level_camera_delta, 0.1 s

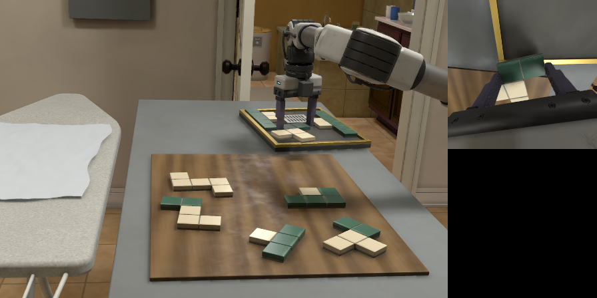R 196 418 1473, 1 100 0, 90 -1 44, 78. Base. Camera 495, 1 32 95, 100 -4 0

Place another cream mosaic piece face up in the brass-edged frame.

R514499553500504501488 B500500500
